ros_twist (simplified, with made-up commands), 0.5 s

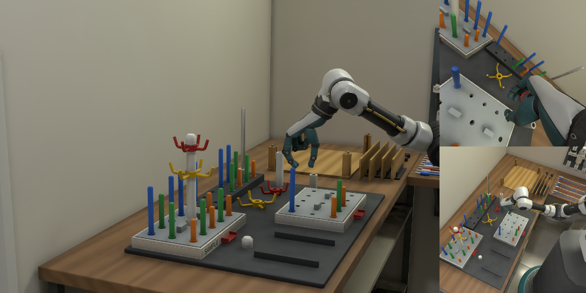R 440 -367 128, -10 4 -99, 92 -37 -11, 26, tips 15 27 124, 24 68 125, 7 68 125, -10 40 66, -22 39 60. Base. Camera 678 1271 541, -1 -98 -22, -100 1 0

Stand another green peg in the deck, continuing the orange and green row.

twist: {linear: {x: 0.153, y: -0.170, z: 0.036}, angular: {x: -0.10, y: -0.14, z: -0.64}}
gripper: {position: 0.026}
thumb: {thumb_x: 0.000, thumb_y: 0.000, thumb_z: 0.000}
index: {index_x: 0.000, index_y: 0.000, index_z: 0.000}
middle: {middle_x: 0.000, middle_y: 0.000, middle_z: 0.000}
ring: {ring_x: 0.000, ring_y: 0.000, ring_z: 0.000}
little: {little_x: 0.000, little_y: 0.000, little_z: 0.000}
cmd_vel: {linear: {x: 0.000, y: 0.000}, angular: {z: 0.000}}
